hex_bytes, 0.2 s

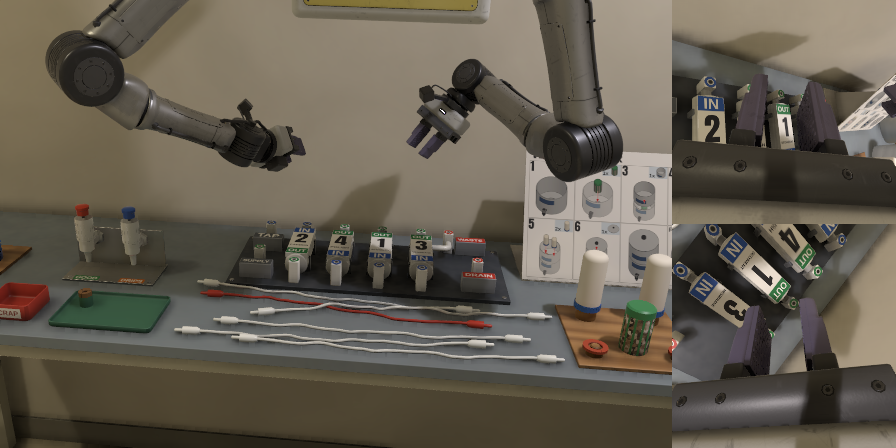R 189 400 1413, -60 79 -6, -63 -43 65, 28. L -85 416 1414, 51 31 80, 79 -54 -29, 28. Base. Camera 678, 1 38 92, 100 -2 0

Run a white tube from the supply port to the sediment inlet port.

8167C18038057EA7E5B3D8068067F080F8137EBB2B8047FC804
